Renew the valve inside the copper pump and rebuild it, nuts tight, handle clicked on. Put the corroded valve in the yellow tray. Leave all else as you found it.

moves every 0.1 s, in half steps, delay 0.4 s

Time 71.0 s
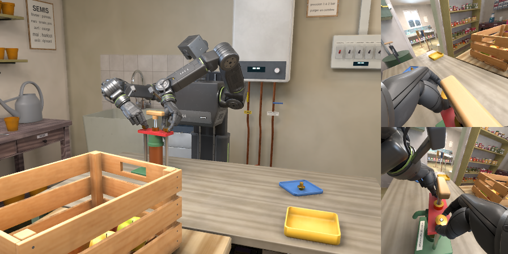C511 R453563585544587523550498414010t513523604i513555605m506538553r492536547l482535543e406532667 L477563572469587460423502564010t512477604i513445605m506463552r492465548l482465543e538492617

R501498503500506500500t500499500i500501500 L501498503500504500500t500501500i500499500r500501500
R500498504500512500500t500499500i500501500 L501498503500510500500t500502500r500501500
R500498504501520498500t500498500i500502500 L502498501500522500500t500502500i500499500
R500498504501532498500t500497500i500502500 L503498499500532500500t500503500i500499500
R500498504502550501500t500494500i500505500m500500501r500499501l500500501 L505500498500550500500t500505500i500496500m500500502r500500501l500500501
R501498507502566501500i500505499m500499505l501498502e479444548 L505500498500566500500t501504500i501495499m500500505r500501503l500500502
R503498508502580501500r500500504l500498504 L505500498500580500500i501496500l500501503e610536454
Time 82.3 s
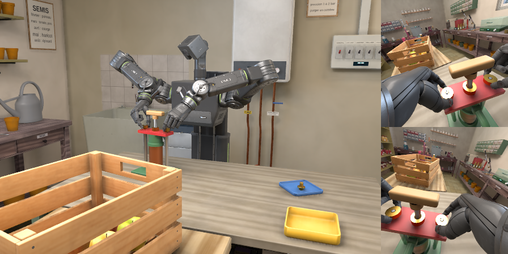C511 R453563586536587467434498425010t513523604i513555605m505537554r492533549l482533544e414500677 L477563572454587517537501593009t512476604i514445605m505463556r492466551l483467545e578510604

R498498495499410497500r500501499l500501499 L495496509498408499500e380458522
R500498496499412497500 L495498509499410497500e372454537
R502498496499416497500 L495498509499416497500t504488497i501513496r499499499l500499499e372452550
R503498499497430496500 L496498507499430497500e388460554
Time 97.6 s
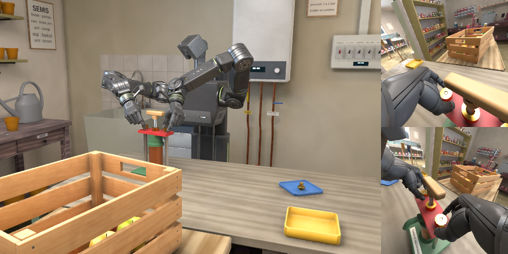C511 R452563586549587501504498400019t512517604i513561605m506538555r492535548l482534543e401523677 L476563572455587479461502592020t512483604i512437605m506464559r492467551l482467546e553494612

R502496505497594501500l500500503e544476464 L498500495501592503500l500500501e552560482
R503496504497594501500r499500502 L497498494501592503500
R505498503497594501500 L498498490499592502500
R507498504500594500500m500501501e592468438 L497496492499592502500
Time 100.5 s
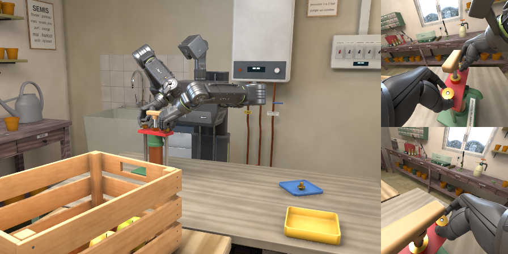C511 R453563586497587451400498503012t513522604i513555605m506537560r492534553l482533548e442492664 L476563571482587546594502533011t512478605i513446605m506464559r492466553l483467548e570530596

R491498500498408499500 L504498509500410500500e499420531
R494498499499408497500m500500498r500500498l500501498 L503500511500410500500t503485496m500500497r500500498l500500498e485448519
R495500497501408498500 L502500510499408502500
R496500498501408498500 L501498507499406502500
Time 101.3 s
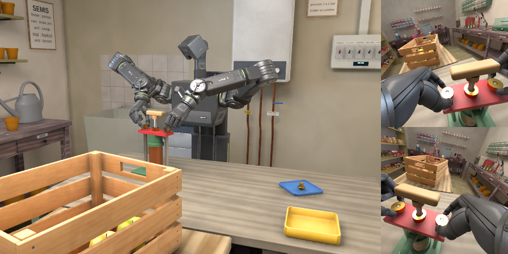C511 R453563586540587472445499417011t513523604i512555605m506537555r492533549l482534544e412501679 L477563572452587511524501597010t511476604i513444605m506464554r492466549l482467544e578510604

R500498496497410496500r500501499l500500499 L496498507499410497500e368442544
R502498496497416496500 L496498507499416497500e369444555
R503498499497430496500 L496498507499430497500e391464549
R504498500499448497500 L497498505498446499500e417480538
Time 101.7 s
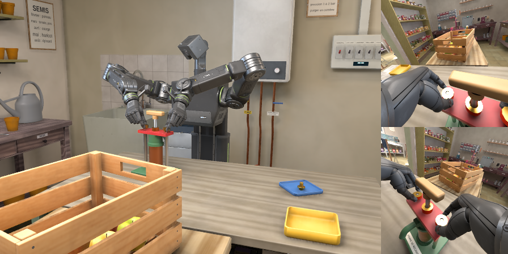C511 R453563585548588500502499400011t513523604i513555605m506538553r492534548l482535544e402519678 L477563572454586480463501593011t512477604i513445605m505463553r491465548l482466544e560501606

R504498502500468500500 L498498504500468500500
hold
Rt499506499i502491498r499501500
R501498503500500500500t500507498i502489497 L499498502501498498500
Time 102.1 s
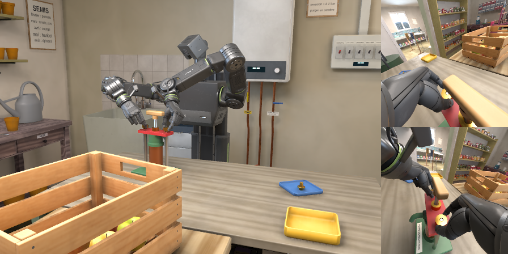C511 R453562585546587519541498409011t513523604i513555605m506538553r492535547l482535543e404530671 L477562572466587463430502571011t512477604i513445605m505463553r491465548l482466544e544494613

Rt500508498i502488497
Rt500510497i502486496
Rt500507498i501490497 Lt503489498i501509498r500499499l500499500
Rt500502499i501497499 Lt501496499i500503499r500499500
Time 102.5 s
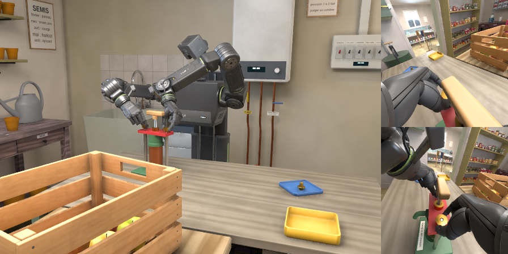C511 R453562585544587524550498414011t513523604i513556605m506538553r491536547l482535543e406532667 L477562572469586460423502564011t512477604i513445605m505463553r491465548l482466544e539493616

R501498503500502500500t500499500i500501500 Lt500501500i500499500r500501500l500501500
R501498503500506500500t500499500i500501500 L501500503500504500500t500501500i500499500r500501500l500501500
R501498503500510500500t500498500i500502500 L501500503500510500500t500502500i500498500
R503498504500520500500t500497500i500502500 L502498501500522500500t500503500i500498500
R503498504500532500500t500496500i500504500 L503498499500534500500t500505500i500495500m500500501r500500501l501500501
R502500505499550502500i500503500m500499502r500500501l500500501 L505498498500550500500t501504500i500495500m500500505r500500503l501501502e555496490
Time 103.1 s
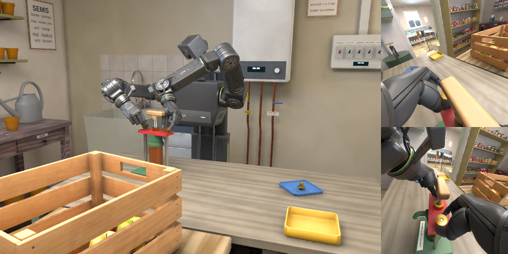C511 R453562585544587523550498413013t512522604i513557605m506538553r491536547l481535543e406532667 L477562572470587460423502564013t511478605i512444605m505463553r491465548l482466543e538493616

R501498507499566502500t500497500m500499505r500498503l500499503 L505500498500566500500i500497500l501501504e580508477
R500498509499580502500t500498501i500501500m500498506r500499503 L505500498500578500500m500500505r500500505e609538456
R503498508500586500500m499499506r500499505l501499505e513388543 L505498498502586501500m500500505e627570440
R505498507501588498500m499500505l501500503 L507498495500588500500r500500504l500500501e625582448
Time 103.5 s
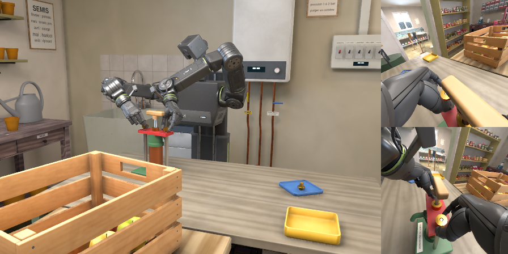C511 R453562585547587517537498407018t512519604i512561605m506538553r491536547l481535543e404530670 L476562572464587465433502574018t511482605i512440605m505463553r491466548l482466544e542493615

R506500510501588498500e553386512 L506498492500588500500m500500503r500500502l500500501e608570467
R503498511501588498500r500500502l500500501e542434497 L505500491499590502500r500500502l500500501e586554482
R502498510500592500500l500500501e535468480 L501498494501592503500l500500501e570550487
R502496505497594501500e544478464 L497498494501592503500l500500501e554560483
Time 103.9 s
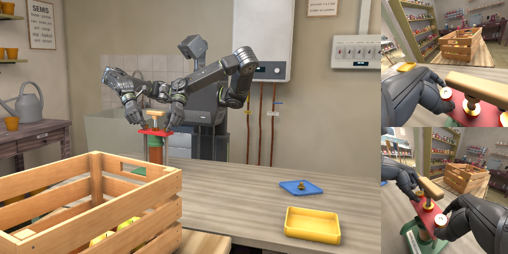C511 R453563586549587494491498400020t512517605i512562605m505536560r491535552l482533547e402518679 L476562572453587485473502596020t512484605i512438605m506463560r492466553l482467547e559497609

R503496504497594501500r500500501l500500501 L497498494499592502500l500500501
R505496503497594501500 L497498492499590502500
R509498505500594500500e592468438 L497496492501590503500
R509498505500594500500r500499501e605472433 L496496495501592503500l501500501
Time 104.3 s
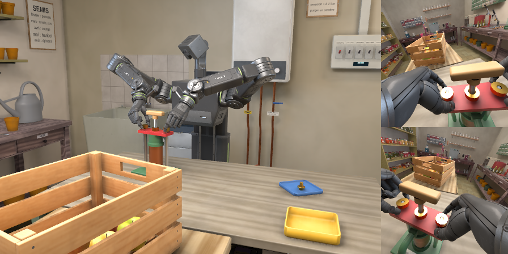C511 R453563587538587468436499423020t512517605i513562605m505537562r491534554l482534549e411502679 L477563572454587515533501594020t512484605i512438605m506463562r492466555l482468549e578510604

R509500505502594501500e615476436 L494498499501594503500
R507500504502590501500e625480444 L492498503501590503500
R507500504502584501500e622488449 L492498503501584503500
R507500504502570501500e609494460 L493498505501570503500
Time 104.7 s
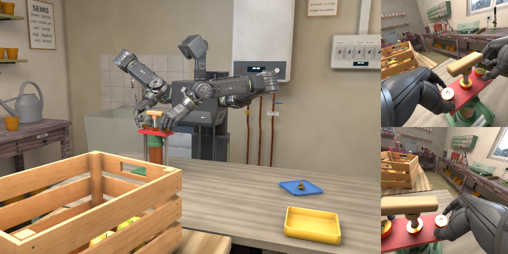C511 R453562586518587453408499461020t512517605i513562605m505537562r491534555l481533549e420498672 L477563571466587535572501569020t512484605i512438605m506463562r492466555l482468549e579520600

R507498504500554500500e590498471 L495498504499554502500
R504500505500532500500e559500483 L497498505499534502500
R502498505500516500500
R500498504
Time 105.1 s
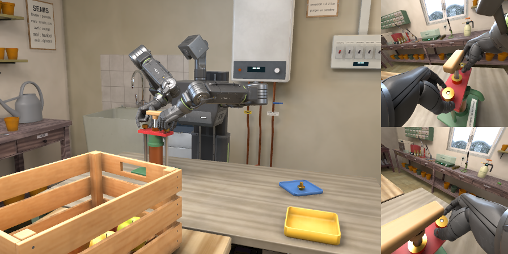C511 R453562586492587451401498512020t512517605i513562605m505537562r491534556l481534549e441494663 L476562571487587548597501524020t512484605i512438605m506463562r492466556l482468550e568531595

hold
hold
Rt500503500i500498500l501499501 Lt500497500i500502500
Rt500506500i500495500 Lt500495500i500505500
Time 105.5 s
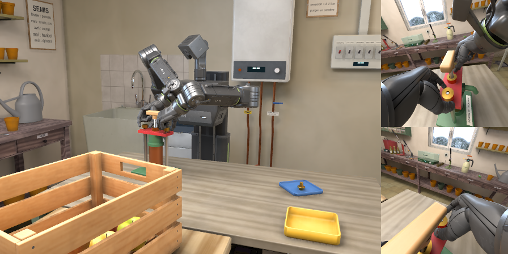C511 R454562586483587453405498531020t512517605i513562605m505537562r491534556l481534549e452493660 L476562571496587550600503504020t512484605i512438605m506463562r492466556l482468550e559533594

R498500504500498500500 L498498504500498500500
Rt500505500i500495500 L498498504500496500500t500495500i500505500
R498500504500494500500t500500499i500495500 L498498504498494499500t501500500i500505500
R498498504500490500500t500502499i500499499e481506501 L501498503498490499500i500503500
R498498504500480500500t501508498i501494498r500500499l500500499e466506505 L501498503500482500500t501494499i501505499e523490503
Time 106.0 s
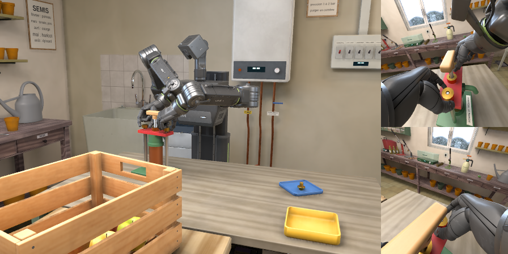C511 R454562586483587453405498531016t512520605i513560605m505537562r491533556l482533550e453493659 L476562571496587550600502504016t512481605i512441605m506463562r492466556l482468550e559533594

R496498503500470500500t501513497i501490497m500500497r500500497l500500498e449504511 L503498504500470500500t501488497i502509497m500500498r500500498l500500498
R495498504500452500500t501515496i501487497l501500498 L504498505500450500500t501486497i502510497m500500497
R494498503498434499500l501500498 L503498506500434500500t501486497i501510497r500500497l501500498
R493498505498420499500i502489497m500500497r500500498l501501498e408498546 L503498506500420500500m500500497l501500498
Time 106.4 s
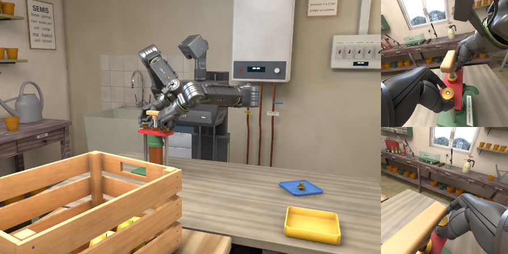C511 R454562586484587453404498528015t512520604i513558606m505537562r491533556l482533550e452493660 L476562571495587549600502507015t512481605i512443606m506463562r492466556l482468550e560533594

R491498504498414499500r500500498l501500498e388516549 L503498506500414500500t502490498i501509498m500500497r500500498
R492498503500410500500m500500497r500500498l500500498e372540550 L503498508500410500500t502491498i501507498r500500498l500500498
R491498500500408500500 L503498508500410500500t502489497i501508498m500500497r500500498l500500498e519404537
R492498498500408500500i501488497m500500498r500500498l500500498 L503500511500410500500t503488497i501509498r500500498e502420530
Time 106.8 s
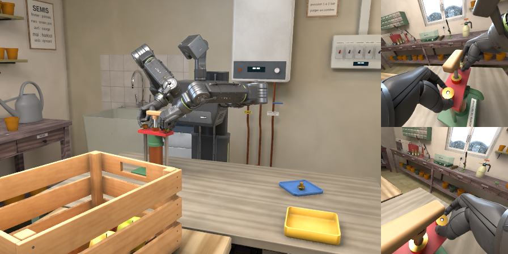C511 R454563586496587451400498503011t513523604i512556605m505537559r491533553l482533548e442492664 L477563571482587546595502533011t512478604i513445605m506463559r492466554l482468548e570529596

R492498498499408497500 L503498511500410500500t503486496i501510497m500500498r500500498l500500498e485446519
R495498497501408498500m500500498r500501498l500501498 L502498510499408502500i501512497m500500498r500500498l500499498
R495500497501408498500 L498498508497406501500i502513496r500500498
R496498495498410499500 L499496506497406501500t503489497m500499498r500499498
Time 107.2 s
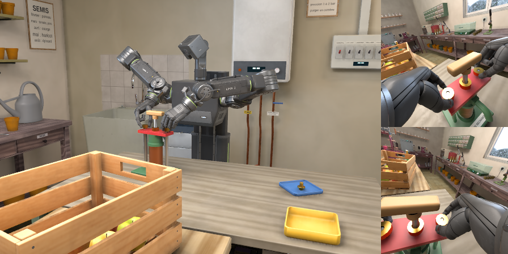C511 R453563586525587458416498446010t513524604i513556605m505537556r492533551l482533546e418498675 L477563571460587529560501580011t511478604i513446605m506463556r492466551l483467546e579513603

R497498494496410498500t500511497m500501499r500501499l500501499 L498496508497406501500l500499499e410464504
R497496494496410498500 L496496507498406499500e391456513
R497496494499408497500 L495496509498406499500e376446529
R498494495499410497500 L496494507501410498500e369440546
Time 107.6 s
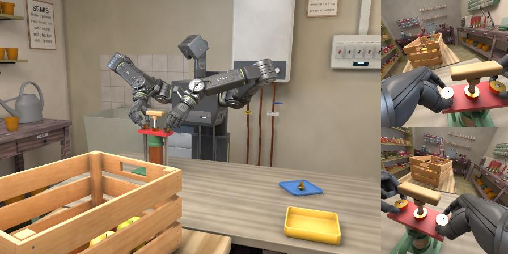C511 R453563586543588479457499410010t513524604i512557605m505537554r492534549l482534544e408505681 L477563572451587504510501599010t511476604i513445605m506463554r492466549l482467544e573507604

R502492496499416497500i502489497r500501499 L496492507499416497500t504488497r499499499l500499500e372442559
R504492497499432497500 L497490505499430497500e392460549
R504492500499448497500t499513497i502487497 L497490505498446499500e417478538
R504492500499468497500 L499492506500468500500e450492521
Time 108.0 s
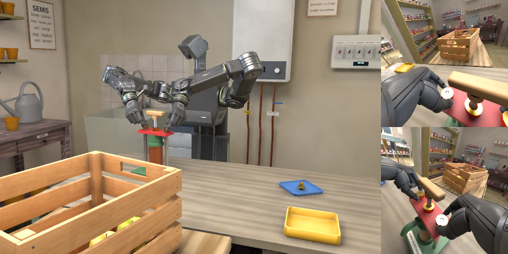C511 R453562586548588504509499400011t513523604i512555605m505538553r492535548l482535543e402524676 L477562572455586477457501590011t511477604i513445605m506462553r492465548l482466543e554498608

L500492504500484500500t506487497r500499500
hold
hold
R503496504
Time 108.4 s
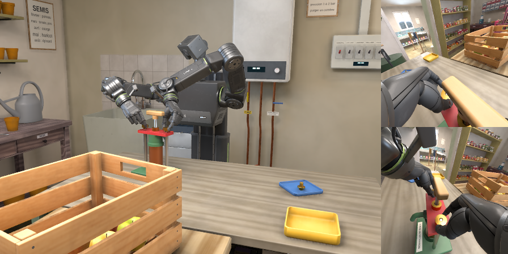C511 R453562585545587522546498411010t512524604i512556605m505538553r492536547l482535543e406531668 L477562572468587462426502567011t510477604i513445605m506462552r491465547l482465543e540492616

R503498504 L503498504
hold
hold
hold
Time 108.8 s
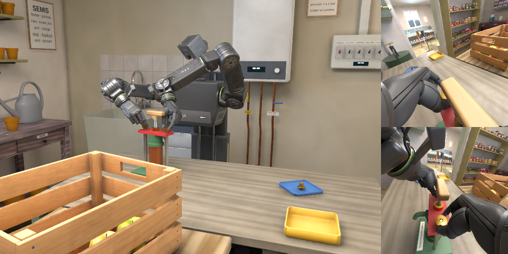C511 R453562585544587523550498413010t511524604i512556606m505538553r492536547l482535543e406531667 L477562572470587461423502564010t511477604i513445605m506462552r491464547l482465543e539492616

hold
Rt502513496i502487495r500501499
hold
hold
